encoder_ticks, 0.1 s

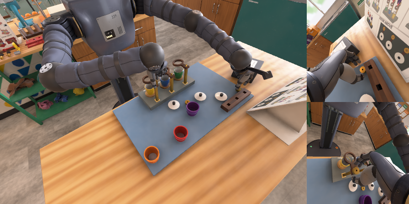R joints 86 21 -80 79 121 -91 -79, 480 -19 167, 0 0 -100, -75 66 0, 37, tips 15 21 124, 24 73 125, 6 73 125, -10 40 66, -21 39 60. L joints 79 19 -82 36 45 -96 107, 700 343 53, 0 1 -100, 0 -100 -1, 36, tips 15 -21 124, 24 -72 125, 6 -72 126, -10 -40 66, -21 -39 60. Torso joints 699. Base. Camera 860 -269 589, -54 32 -78, 61 78 -10
3026,2286,1142,2945,3428,1009,1154,37,15,21,124,24,73,125,6,73,125,-10,40,66,-21,39,60,2949,2260,1112,2462,2559,959,3269,36,15,-21,124,24,-72,125,6,-72,126,-10,-40,66,-21,-39,60,699,0,0,2048

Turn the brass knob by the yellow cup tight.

3033,2215,1132,2861,3428,880,969,16,15,32,124,24,62,125,6,61,125,-10,40,66,-22,39,59,2946,2258,1112,2459,2559,962,3270,35,15,-21,124,24,-72,125,6,-72,126,-10,-40,67,-21,-39,60,702,0,0,2048
